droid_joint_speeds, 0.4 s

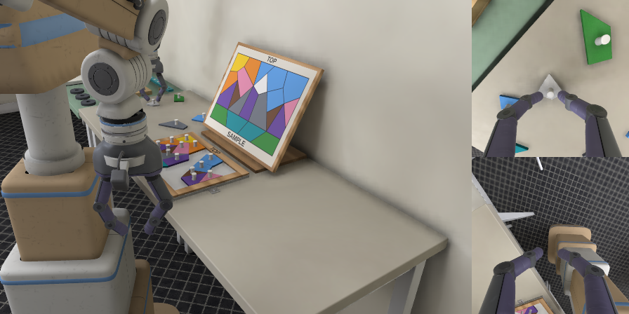R joints 97 60 -123 135 -67 -17 -20, 237 -341 156, 0 0 -100, -100 0 0, 23, tips 0 -20 146, 0 20 146. L joints 59 87 -119 79 -30 8 -104, 148 634 31, 0 -1 -100, 98 -19 0, 23, tips 0 20 147, 0 -20 147. Torso joints 643. Base. Camera 343 -848 528, 7 89 -45, 100 -7 2

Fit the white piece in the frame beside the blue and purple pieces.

[0.00, 0.00, 0.00, 0.00, 0.00, 0.00, 0.00, 0.82, 0.000, 0.000, 0.000, 0.000, 0.000, 0.000, -0.04, -0.05, -0.02, -0.05, 0.06, 0.02, 0.03, 0.82, 0.000, 0.000, 0.000, 0.000, 0.000, 0.000, 0.000, 0.000, 0.000, 0.000]
